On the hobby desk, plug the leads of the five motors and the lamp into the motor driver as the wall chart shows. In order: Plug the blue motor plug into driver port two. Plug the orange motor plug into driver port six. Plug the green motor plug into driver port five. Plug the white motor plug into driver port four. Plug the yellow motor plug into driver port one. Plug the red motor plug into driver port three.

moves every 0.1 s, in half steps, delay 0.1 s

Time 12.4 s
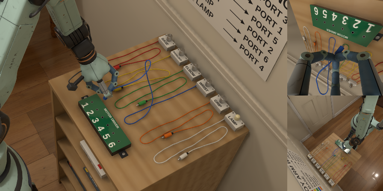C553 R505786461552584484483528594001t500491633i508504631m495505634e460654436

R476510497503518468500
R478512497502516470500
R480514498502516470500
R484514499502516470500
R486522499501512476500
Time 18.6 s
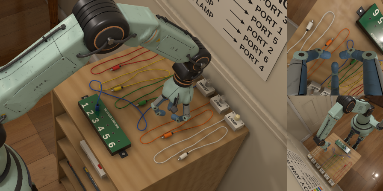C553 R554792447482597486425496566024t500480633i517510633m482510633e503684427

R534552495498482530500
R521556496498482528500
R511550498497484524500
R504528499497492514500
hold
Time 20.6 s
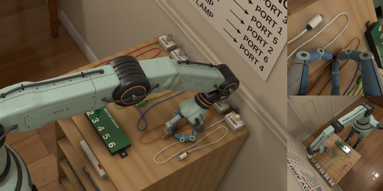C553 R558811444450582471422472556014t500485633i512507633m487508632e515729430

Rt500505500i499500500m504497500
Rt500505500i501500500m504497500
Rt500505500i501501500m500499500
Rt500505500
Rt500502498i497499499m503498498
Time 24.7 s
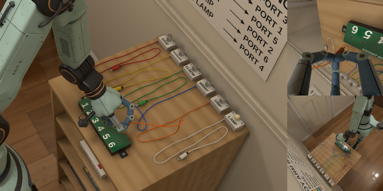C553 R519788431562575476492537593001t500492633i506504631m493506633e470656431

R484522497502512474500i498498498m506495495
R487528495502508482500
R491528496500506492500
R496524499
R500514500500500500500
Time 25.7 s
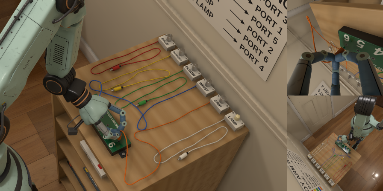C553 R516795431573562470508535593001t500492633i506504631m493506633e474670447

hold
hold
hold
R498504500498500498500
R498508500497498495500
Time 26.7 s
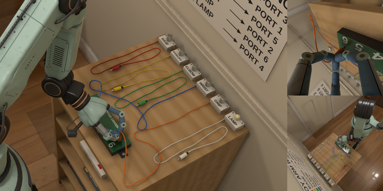C553 R516797430575559470508537593001t500492633i506504631m493506633e475674450

R500512500
R500514500t500506496i497498498m507494494
R500516500i496498498m508494494
R500516500t500507495i496498497m509494493
R502516500
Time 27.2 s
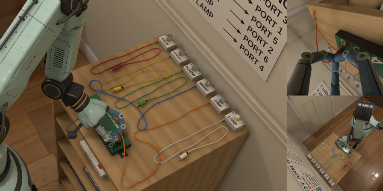C553 R515799430575559470509537593001t500491633i506503630m492505633e476676452

R502514500
R502510500
R502502500
R502494500
R502494500
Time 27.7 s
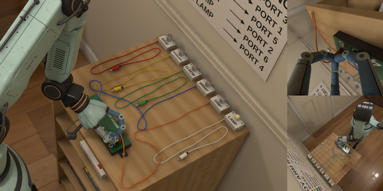C553 R515800430575559470508537593001t500491633i506503630m492505633e476677452

R500496500t500505497i498499499m507495495
hold
Rt500505497
Ri497498498m507494494
Rt500501497i500500499m503496496
Rt500494499i506503501m495500498
R498494502t500489500i510506502m490504499
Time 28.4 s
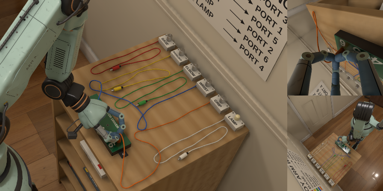C553 R516799430575559470508537593001t500491632i507504630m493506633e476676451

R496488501t500489500m490505500
R496472501t500493500
R495456503500498502500t500498500
R499454504499492514500i501501500
R505460507497484526500
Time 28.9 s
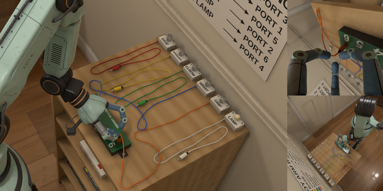C553 R515793431575560470507537593023t500480632i516510632m483510632e472669447

R510464512495480532500
R514470519495480532500
R518472528495482532500
R523474536495480532500
R527480538495480532500
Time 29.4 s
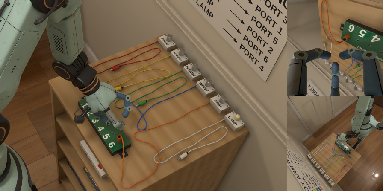C553 R517784437558579479479539590024t500480632i517510632m483510632e465651426

R530484543495480532500
R530488549497478532500
R532492550497478532500
R532496550495480532500
R531502554495480532500
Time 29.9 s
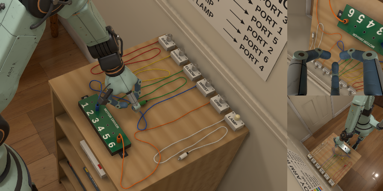C553 R524781448538591485454532583024t500480632i517510632m483510632e467651423

R533508556495478532500
R531512554495478532500
R532516552497480534500
R530522551497480532500
R528528549497478532500
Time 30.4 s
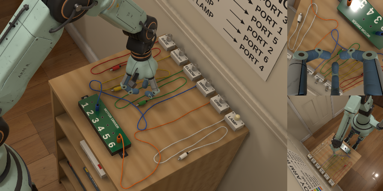C553 R533784465508599485430516569024t500480632i517510632m483510632e481665433

R527530545497478532500
R526536540497480532500
R523542536495480532500
R518548528496480530500
R515552524498480530500
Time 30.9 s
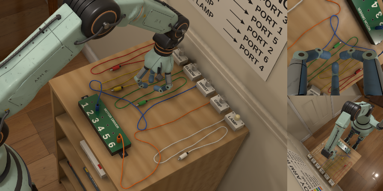C553 R539793476481596480416495553024t500480632i517510632m483510632e495689443

R513556517498482528500
R508554510497484526500
R503532503497490516500
hold
hold
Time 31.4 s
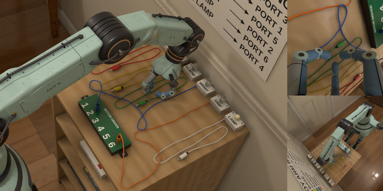C553 R541805479464589473412477542024t500480632i517510632m483510632e502710447

hold
hold
R486502487494506511500
R475506472485510523500
R481516475485510523500
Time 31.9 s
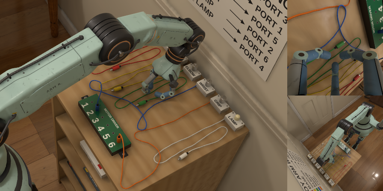C553 R539805477458586471415474546024t500480632i517510632m483510632e503714447

R489526485488508518500
R493530492492504510500
R498528498
R498520500
R500514500
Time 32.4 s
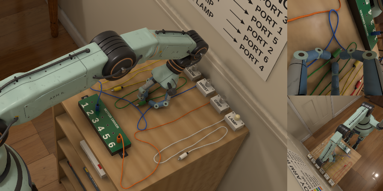C553 R536810474448579467420469551024t500480632i517510632m483510632e505726447

Rm500499501
Rt500504501i496497500m503497501
hold
Rt500504501i496497500m503496500
R496510499t500504501i496497500m504496500
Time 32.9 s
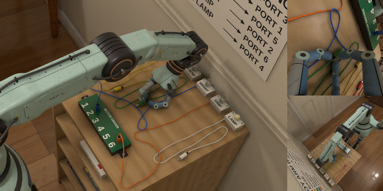C553 R537811474449579467420470552016t500485632i514508633m486510633e505727447

Ri496498500
Rt500504500i496498500m503496500
Rt500504500i499500500m503496500
Rt500504500m504497500
Rt500499500m504497500
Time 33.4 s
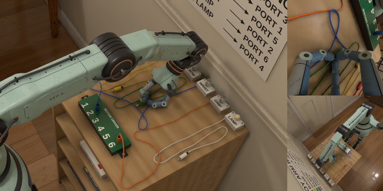C553 R536811474449579467420469551007t500489633i511506632m491506632e505727447

Rt500501499i498499499m502498498
Rt500504497i494497497m504496496
Rt500504498
R498506500m505496496
R496500499t500505497i494497497
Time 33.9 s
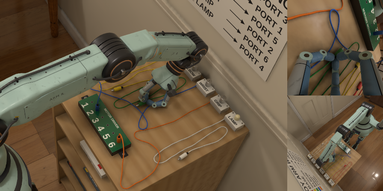C553 R537811474448579467420469551006t500490632i511506631m492506633e505728447

R496494499i493496497m506495495
R497486497
R497480497i497498499m505496496
R498472498t500504498
R498472500m505496496
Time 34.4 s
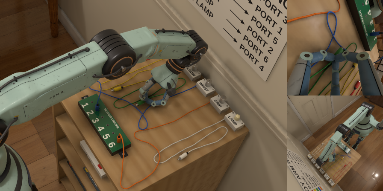C553 R536809473448579467420469551001t500490632i506503630m492506633e505723447

R498482500
hold
Ri498499499
hold
R500496500500502500500
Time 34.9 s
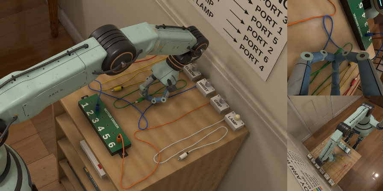C553 R535805473448579467420469551001t500491633i506504630m492506633e504720447

R498480498502506492500
R497460495502508482500
R494444491503512474500t500505497
R489438485504516470500i497499499m506495495
R484438480503518466500t500506496i497498498m507494494
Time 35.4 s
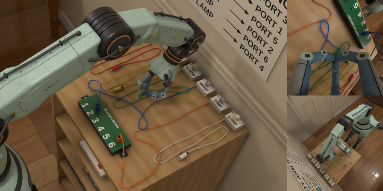C553 R534794472460588474421482559001t500491633i506504630m492506633e499695443

R481444475503516466500i496498498m508494494
R478452471505516468500
R476458468503516468500
R474464468503516468500
R473470466503516468500
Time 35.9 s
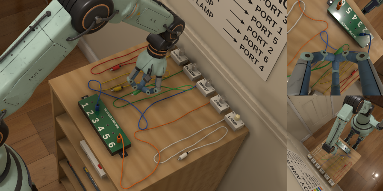C553 R529782464486597481429504570001t500491633i506503630m493506633e484667433

R471476463503518468500t500505497i497498498m507494495
R471480463505518468500t500506496m507494494
R471484465505516468500i496498497
R473488466503516468500m508494493
R475494466501516467500
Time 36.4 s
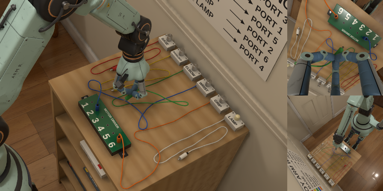C553 R522777454514598485445520581001t500491633i506503630m493506633e469652423

R475498466503518468500i497498498m507494494
R474502468503518468500i496498497
R476506470503518468500i497498498
R477512475503518468500i496498497m508494493
R478514477505518466500t500505497i498499499m506495495
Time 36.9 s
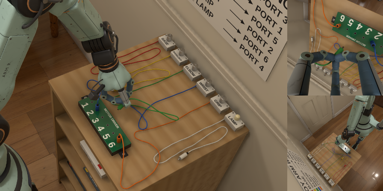C553 R516778445541590483467531589001t500491633i506503630m493506633e461647420

R482518480505516466500
R484520480503516468500
R487522485503518466500
R488524487505518466500
R488532489504516470500
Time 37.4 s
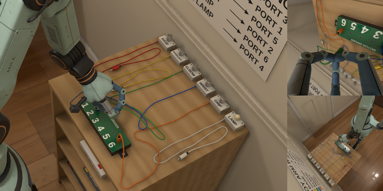C553 R512783440564574478492534594001t500491633i506504630m493506633e463653432

R490536490503514474500
R493544492503508484500
R497546495501502494500
R499538496
R498528498
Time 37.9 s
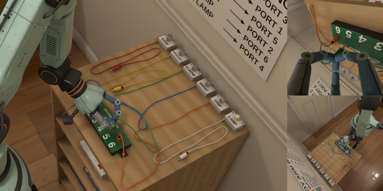C553 R511793438571566476502533594001t500491633i506504630m493506633e468664445

hold
R500504500
hold
hold
hold
R500502500498500500500
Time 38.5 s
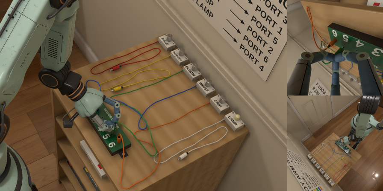C553 R511795438571566476502533594001t500491633i506504630m493506633e469667448

R500506498496500499500
R500506500
R500506500
R500508500
R502510500
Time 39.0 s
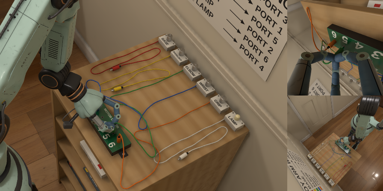C553 R511797438571565474502535594001t500491633i506504630m493506633e470670449

R502510500
R500510500
R498514500
R500516500t500506496i497498498m507494494
R500516500t500507496i496498498m508494494
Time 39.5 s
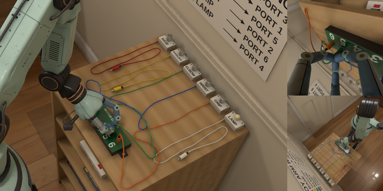C553 R511799438572565475502535594001t500491633i506503630m492505633e471672451

R502516500i496498498
R502514500
hold
R502502498
R502496498
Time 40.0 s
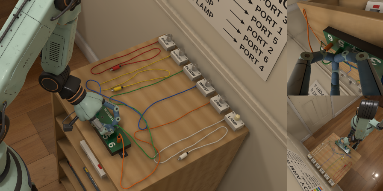C553 R511800438571565475502535594001t500491633i505503630m492505633e471673452

R502494500
R500496500t500506496i497498498
Ri496498497
Rt500507495m508493493
hold
Rt500502497i499499498m504496495
Rt500494499i506503501m496500498
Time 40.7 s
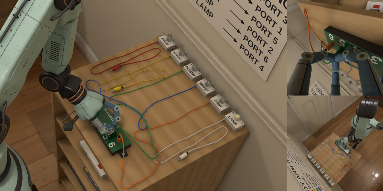C553 R511800438571565475502535594001t500492633i506504631m493506633e471672451

R498494502t500489500i510506502m491504499
R496486501t500489500i510506502m490505500
R496472501t500494500m493504501
R496458501500498502500
R502454500497492512500
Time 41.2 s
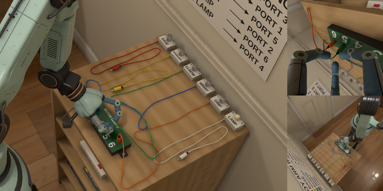C553 R510793438571566475501535594023t500480632i517510632m483510633e468666447

R511460498497484524500
R522464494496480528500
R532468493494478529500
R541472492494480529500
R549474492494480527500
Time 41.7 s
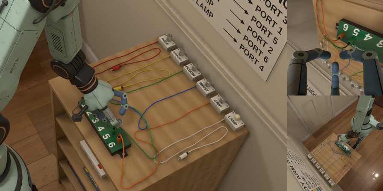C553 R516785437556581483476536590024t500480632i517510632m483510633e465651426

R555480489496478530500
R558484488496478530500
R561488491495480525500
R561492491495480523500
R564496489495480525500
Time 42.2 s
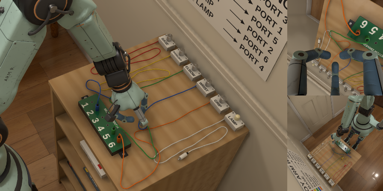C553 R532781434536592488451530582024t500480632i517510632m483510633e470650417

R568500488495480525500
R570506488494480527500
R570510488494478529500
R570514490496478530500
R570520490496478528500
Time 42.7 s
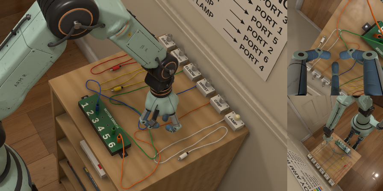C553 R550783431513598488430517569024t500480632i517510632m483510633e485660417

R566526489494478527500
R561530491494478527500
R557534492496478528500
R551540492496480528500
R544546493494480527500
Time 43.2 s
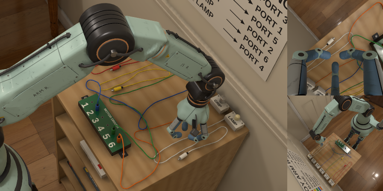C553 R565790429491598485416501554024t500480632i517510632m483510633e501676418

R538552496494478527500
R527554498495480525500
R516554499495482523500
R508540500497488516500
R502518500498494508500
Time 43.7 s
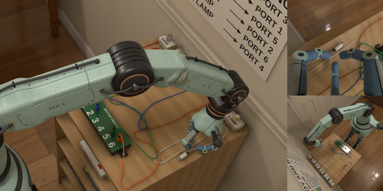C553 R572804428470592476410481539024t500480632i517510632m483510633e515705420

hold
hold
R498502500498500500500
R493516494492502510500
R488530489484502519500
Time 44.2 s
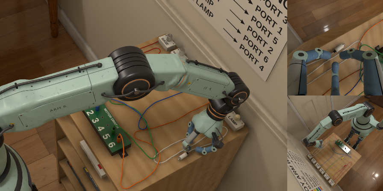C553 R571806428466590473411478539024t500480632i517510632m483510633e517713421

R490534492484500517500
R493526496489500512500
R495518497
R497512497
R498508498m499500501
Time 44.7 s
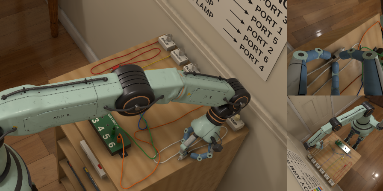C553 R569811426458584466413473541023t500480632i517510632m484510632e518728422

Rt500505500i496498500m503498501
hold
Ri496498500m502497501
Rt500504500i496498500m503497501
Ri500500501
Rt500504501m503497501
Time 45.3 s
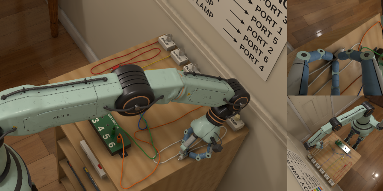C553 R569811426458584466413473541014t500486632i513508632m488508632e518728422

Rt500504500i501500500m503497500
Rt500504500m503497500
Rt500499500m504497500
Rt500500499m500499500
Rt500503498i496498498m502498497
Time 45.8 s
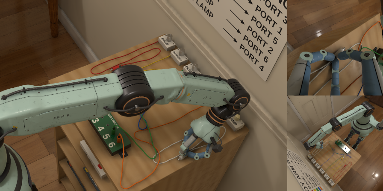C553 R569812426458584466413473541008t500489633i514508632m492505633e518729422

Rt500504498i495498498m503497497
hold
R500498500
R498492498
R498484498t500504498i497498499m504497497
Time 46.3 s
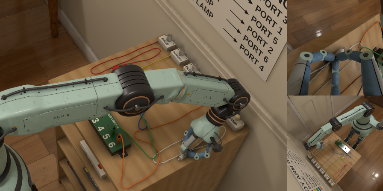C553 R569811426458584466413473541005t500490632i511506630m492505632e518727422

R498478500
R496474499m505496496
R497472497
R498480498
hold
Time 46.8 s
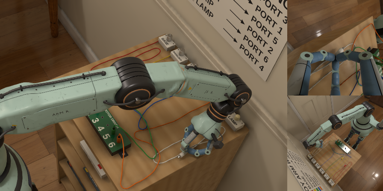C553 R568805425458584466413473541004t500491632i510506630m492506633e518720422

hold
hold
R498480500502506492500
R494460501501510484500
R485442505503514476500
R474438509506516471500
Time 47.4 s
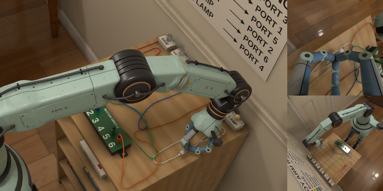C553 R567799426463588469413479545004t500491632i510506630m492506633e514704421

R463438511507518469500t500505497i498499499m506495496
R455446511505520468500i497498499m506495495
R448452513505518468500t500506496i497498498m507494494
R443458517506518471500i497499499
R439464520506518471500i498499499m507494494
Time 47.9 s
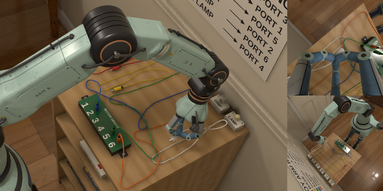C553 R558786429485596477418500558002t500491632i508504629m493506633e500676419

R437470519506518471500
R435476519506518471500t500504498i500500501m505495496
R432480520506518471500
R432486520505518468500
R435490519505520468500
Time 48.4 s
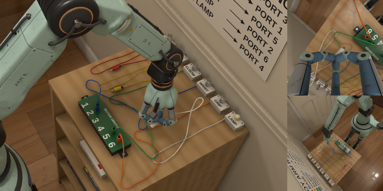C553 R539778434513598484435521573002t500492633i507504629m493506633e475653417

R437496519506520471500
R439500520506518471500
R443504518506518471500
R445506517506520471500
R450510516506520471500
